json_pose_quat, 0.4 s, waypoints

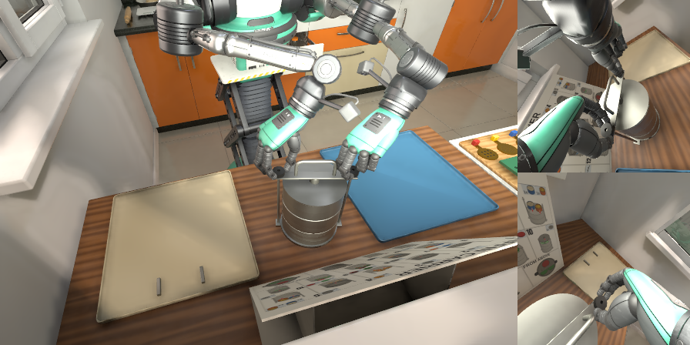R 594 -152 206, 0 0 -100, 4 -100 0, 21, tips 15 28 124, 24 64 125, 6 65 126, -10 42 58, -22 41 53. L 654 -3 205, 0 0 -100, -26 97 0, 21, tips 15 -29 124, 24 -65 125, 6 -65 125, -10 -42 57, -22 -41 52. Base. Camera 987 -325 624, -68 22 -70, 35 94 -5
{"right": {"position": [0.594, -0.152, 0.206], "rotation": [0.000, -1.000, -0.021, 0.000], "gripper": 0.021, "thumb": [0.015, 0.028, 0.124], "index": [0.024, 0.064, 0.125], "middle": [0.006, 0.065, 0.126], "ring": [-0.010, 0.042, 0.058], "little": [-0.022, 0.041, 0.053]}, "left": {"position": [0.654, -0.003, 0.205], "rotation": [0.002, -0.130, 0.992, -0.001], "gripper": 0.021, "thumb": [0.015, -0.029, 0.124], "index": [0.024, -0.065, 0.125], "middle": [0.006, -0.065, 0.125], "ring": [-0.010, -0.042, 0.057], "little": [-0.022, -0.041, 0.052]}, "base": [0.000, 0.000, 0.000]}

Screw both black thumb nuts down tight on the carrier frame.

{"right": {"position": [0.593, -0.152, 0.207], "rotation": [0.000, -0.997, -0.076, 0.000], "gripper": 0.027, "thumb": [0.015, 0.024, 0.125], "index": [0.024, 0.066, 0.126], "middle": [0.007, 0.067, 0.126], "ring": [-0.010, 0.042, 0.057], "little": [-0.021, 0.041, 0.052]}, "left": {"position": [0.653, -0.003, 0.207], "rotation": [0.001, -0.139, 0.990, -0.001], "gripper": 0.027, "thumb": [0.015, -0.026, 0.124], "index": [0.024, -0.069, 0.125], "middle": [0.006, -0.068, 0.125], "ring": [-0.010, -0.041, 0.058], "little": [-0.021, -0.040, 0.053]}, "base": [0.000, 0.000, 0.001]}
